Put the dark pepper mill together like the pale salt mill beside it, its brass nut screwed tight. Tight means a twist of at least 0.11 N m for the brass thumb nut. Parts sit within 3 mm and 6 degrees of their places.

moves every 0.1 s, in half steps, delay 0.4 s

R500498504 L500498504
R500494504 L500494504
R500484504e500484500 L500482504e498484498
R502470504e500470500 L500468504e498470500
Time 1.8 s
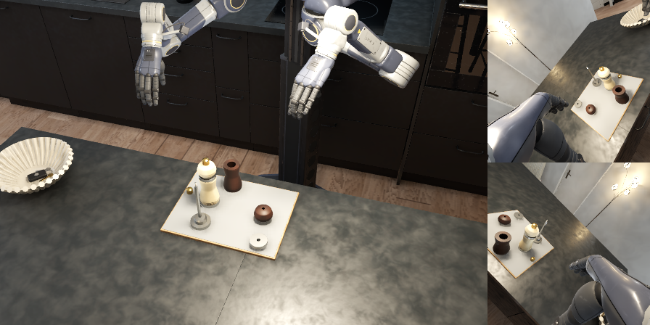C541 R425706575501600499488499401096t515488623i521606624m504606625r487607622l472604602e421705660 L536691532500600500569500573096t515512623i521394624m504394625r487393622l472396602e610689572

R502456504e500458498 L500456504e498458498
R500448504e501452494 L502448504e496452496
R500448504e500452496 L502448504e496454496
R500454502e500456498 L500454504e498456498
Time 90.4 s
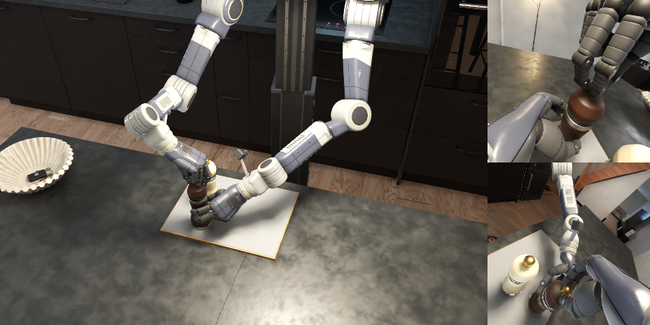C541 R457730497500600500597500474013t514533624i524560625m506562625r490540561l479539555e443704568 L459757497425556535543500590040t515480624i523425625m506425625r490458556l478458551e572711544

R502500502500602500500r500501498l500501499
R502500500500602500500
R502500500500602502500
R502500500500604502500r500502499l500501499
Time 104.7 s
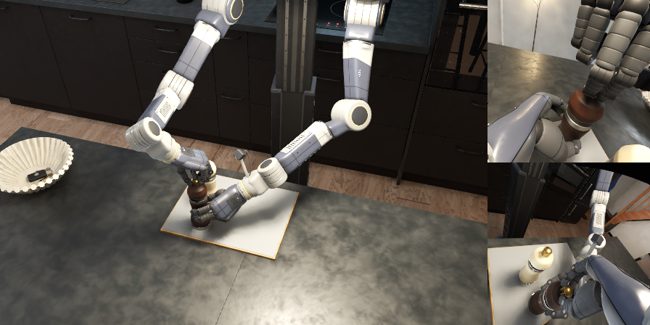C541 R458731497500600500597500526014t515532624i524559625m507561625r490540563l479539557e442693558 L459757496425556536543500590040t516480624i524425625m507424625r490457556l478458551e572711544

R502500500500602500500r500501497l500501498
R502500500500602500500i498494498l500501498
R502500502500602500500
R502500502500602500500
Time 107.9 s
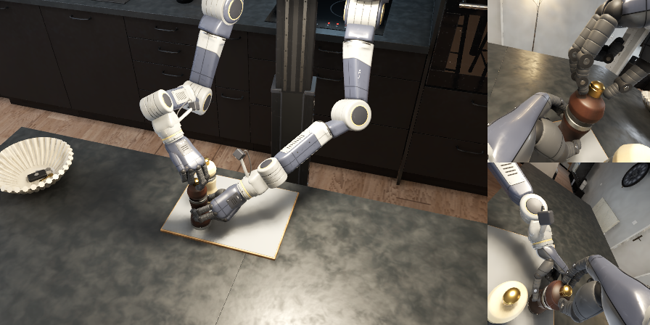C541 R458731497500600500576500435025t515527624i524567625m506567625r490540565l479538558e453715579 L459757497425556535543500590040t515480624i524425625m507424625r490457556l478458551e572711544

R502496500500408498500t500501500
R502496502500434498500t500504500i500495500m500495500e494444453
Rt500504500m500495500
R502498502498500502500i500495500m500495500
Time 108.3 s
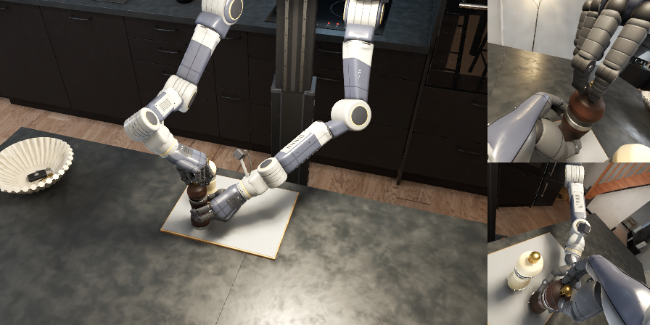C541 R457731497499600500600501508024t515527624i524566625m506566625r490540566l479539559e443701565 L459757497425556535543500590040t516480624i524425625m507424625r490457556l478458551e572711544

R502498502t500504500i500495500m500499500
R502500502500502500500t500499500i500497500
Rt501504499i499498499m500497499
Rt501509497i498497498m500494497r500500497l500500498
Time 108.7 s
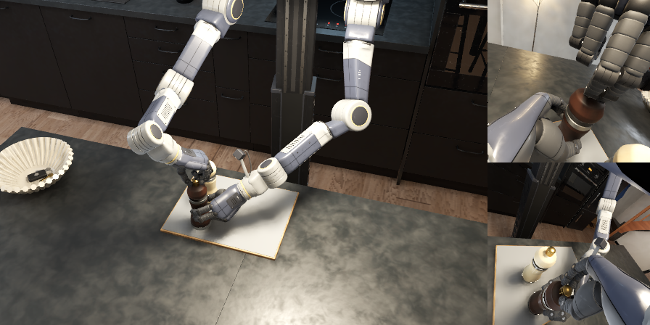C541 R458731497500600500590500544016t515531624i524562625m506562626r490540566l479539559e442691555 L459757497425556536543500590040t516480624i524425625m507424625r490457556l478458551e572711544

hold
R502498502500508500500i499497499m500495498r500500497l501500497
R502498502500544500500r500500497
R502500502500582500500r500500497l501501498
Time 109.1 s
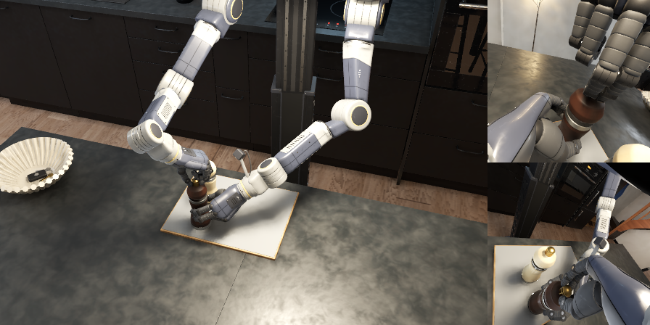C541 R458731497500600500590500543015t515531624i524560625m506561626r490540566l479539559e442691556 L459757497425556535543500590040t516480624i524425625m507424625r490457556l478458551e572711544

R502500504500598500500r500500497l500500498
R504500504500602500500
R504500502500604500500t501509498i499495499r500500497l500500498e527562571
R504500502500602502500t501511497m499494498l500501498
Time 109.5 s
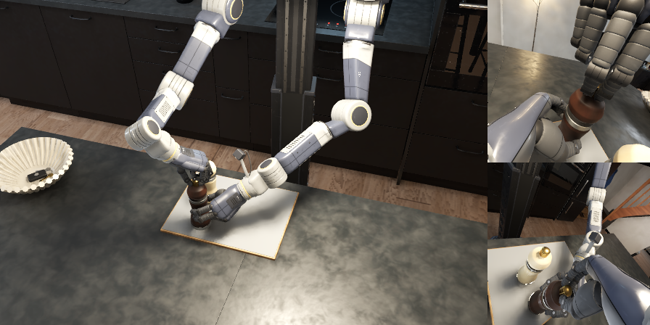C541 R458731497500600500598500521013t515532624i523560625m507561625r490540562l479539556e442694559 L459757497425556536543500590040t516480624i524425625m507424625r490457556l478458551e572711544

R502500502500602502500l500501498 Lm499518494
R502500502500602500500i499495498r500501498l500501498
R502500500500602500500t502511497
R504500500500602500500l500501499
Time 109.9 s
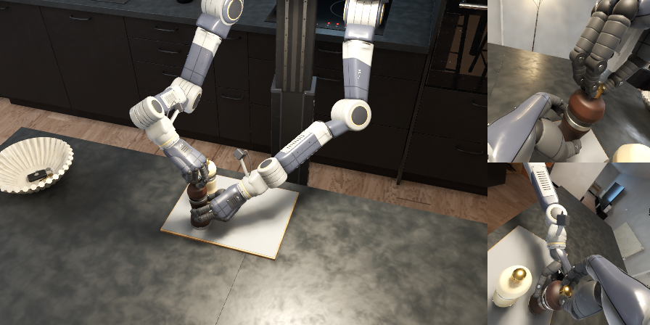C541 R458731497500600500584500445013t515532624i523560625m507561625r491540559l479540554e446709574 L459757497425556535543500590040t516480624i524425625m507424625r490457556l478458551e572711544

R504500502500602500500r499502499l500501499
R504500502500602502500
R502500500500604502500
R502500500502604500500
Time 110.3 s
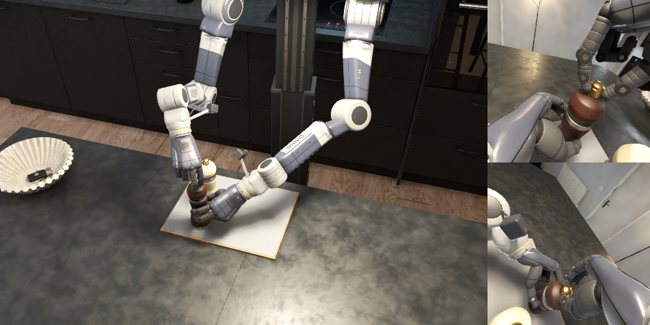C541 R458731497500600500520500402012t514533624i523560625m506560625r491541557l478541552e457719586 L459757497425556535543500590040t516480624i524425625m506425625r490457556l478458551e572711544

R502500500502602500500
R502500500502600502500e505474428
R502498500502592502500
R502498500502580500500
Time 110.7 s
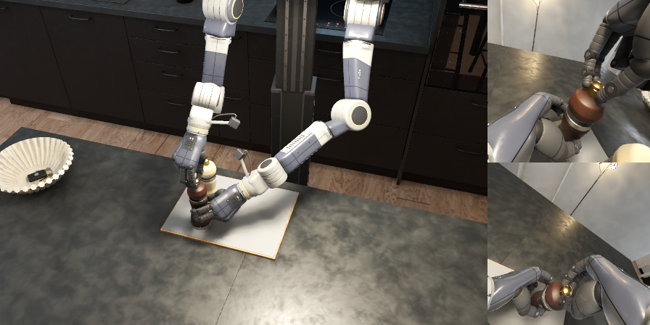C541 R458731497501600500445500417012t515533624i523560625m506560625r490542556l478542551e464721587 L459757497425556535543500590040t516480624i524425625m506425625r490457556l478458551e572711544

R502498502502564500500t501507498i500497499m500497499r500501500e529476449
Rt500502500i500499500m500499500r500501500
R502498502500490500500t500499500i500501500m500501500r500499500
R500498502500444500500t500497500i500502500m500502500r500499500
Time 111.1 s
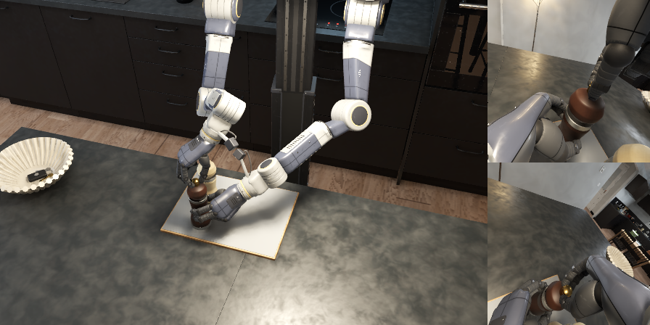C541 R458731497500600499403500474012t514533624i523560625m506560625r490542556l478542551e467716574 L459757497425556536543500590040t516480624i524425625m506425625r490457556l478458551e572711544

R500500502500412500500t500497500i500504500m500504500
R502500504500400500500t500496500i500505500m500504500
R502500504500396500500
R502500502500396500500m500503500r500499502l500499501
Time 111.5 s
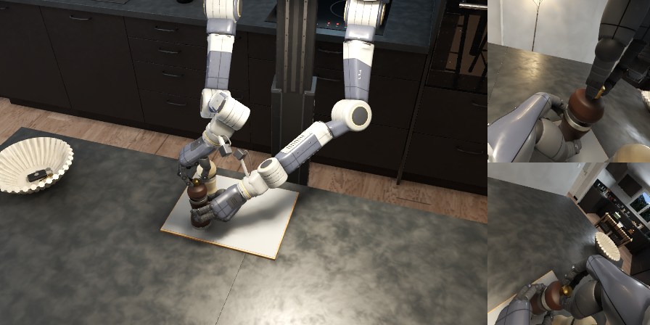C541 R458731497500600500401500484015t515531624i524561625m506561626r490542556l478542551e470714569 L459757497425556536543500590040t516480624i524425625m506425625r490457556l478458551e572711544

R502498502500398500500i500501500r500499506l501497503
R502498502500398500500i500501500l500499504
R500500502500396498500l500499503
R500500500500396498500i500501500r500500502l500501504
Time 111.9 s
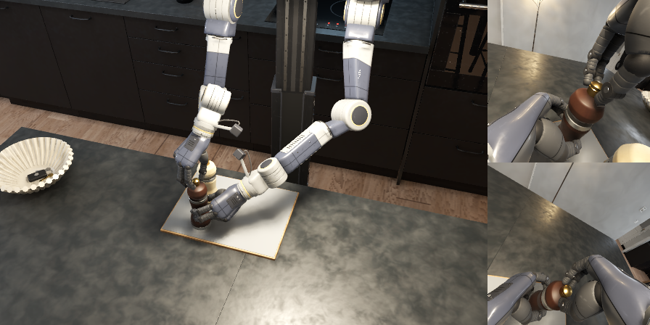C541 R458731497500600500440500420024t514527624i524566625m506565626r490542556l478542551e467720583 L459757497425556535543500590040t516480624i524425625m506425625r490457556l478458551e572711544

R500498500498396498500r500500502l501499504
R500498502500396498500m501500500r500500502l501499504
R500498502500398498500r500500502
R502498502500398498500r500500502
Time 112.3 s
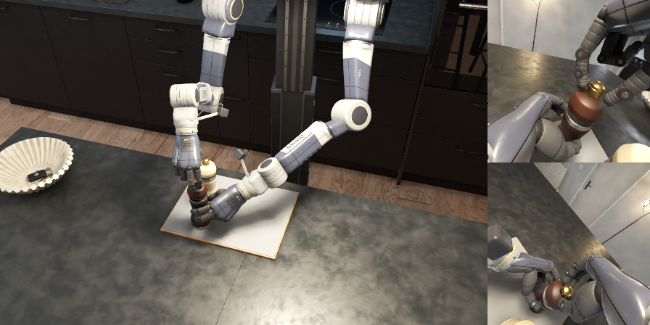C541 R458731497499600501514501401025t515527624i524567625m506567626r490541562l478540555e463721587 L459757497425556535543500590040t516480624i524425625m506425625r490457556l478458551e572711544

R502498502500398500500
R502496502500396500500
R502496502500400498500t501501500m500499499r500500501
R502498500500408498500t501506499i500498500m499497499r500500499
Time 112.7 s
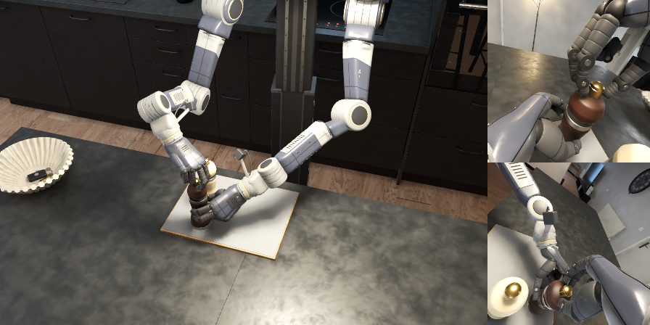C541 R458731497500600500580500441026t514527624i524567625m507567626r490541564l479539559e452714578 L459757497425556535543500590040t516480624i524425625m506425625r490457556l478458551e572711544

R502498500500414500500t500504500i500496500m500496500r500500501e488428439
R502496502500446502500t500504500i500496500m500496500
R502496502500486500500t500498500i500496500m500496500r500500501
R502500504500504500500i500495500m500495500
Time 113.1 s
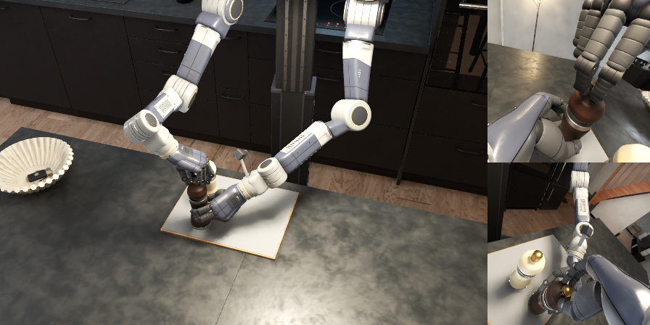C541 R458731497500600500599500514025t515527624i524567625m507567625r490540566l479539559e444701563 L459757497425556535543500590040t516480624i524425625m506425625r490457556l478458551e572711544

hold
R502500502i500495500m500501500
R502500500500500500500i500499500m500499500
Rt500505499i499498499m500497499r500500499
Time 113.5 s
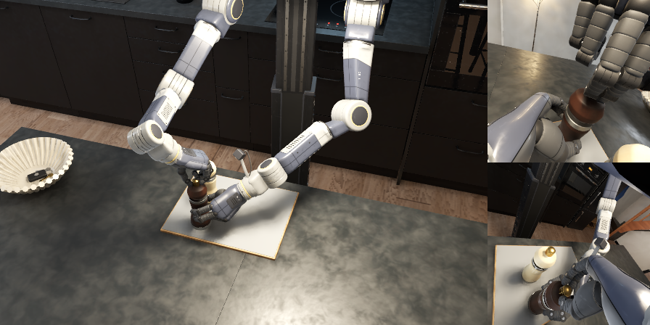C541 R458731497500600500590500544018t515530624i524563625m506562625r490540566l479539559e442691555 L459757497425556535543500590040t516480624i524425625m506425625r490457556l478458551e572711544

Rt501510498i499496498m500494498r500500497l500500498
Rt501512497i499494498m499493497l501500497
R502498502r500500497
R502498502500520500500i499494498m499493497r500500497l501501497
